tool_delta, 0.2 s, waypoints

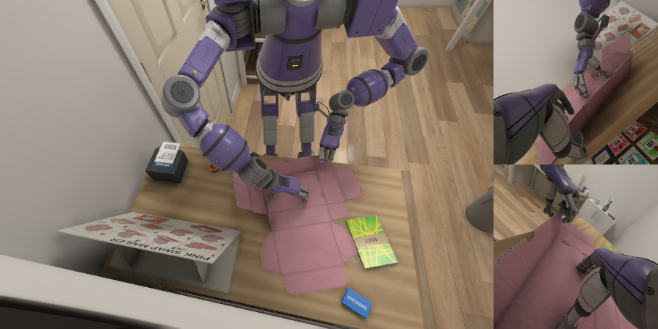R 65 814 374, 2 100 -2, 100 -2 0, 96, tips 15 -13 123, 21 106 124, 6 104 123, -12 107 121. L 203 793 500, -14 92 -37, 32 39 86, 22, tips 16 -21 107, 16 -73 108, 6 -44 74, -10 -40 66. Base. Camera 828, -8 84 53, 100 10 0

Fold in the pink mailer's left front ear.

R502496517507502500500t500501500i500500500m496505504r500500500 L499498500499499500501t500500500i500500500m500500500r500500500 B500500500
